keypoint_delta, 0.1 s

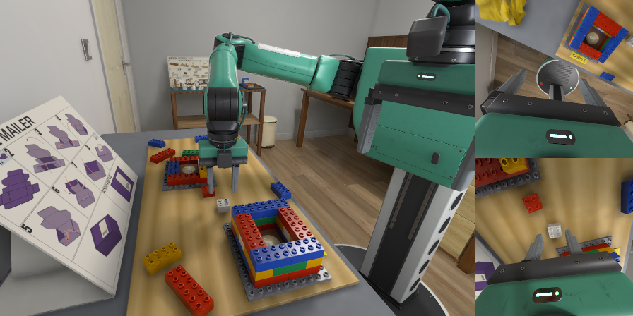R -29 319 510, -1 100 1, 99 0 16, 46. L 230 130 288, 0 100 0, -51 0 86, 110. Base. Camera 389, 1 42 91, 100 -3 0

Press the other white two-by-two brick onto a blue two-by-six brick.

R503514495501501499500500499 L500500500 B500500500
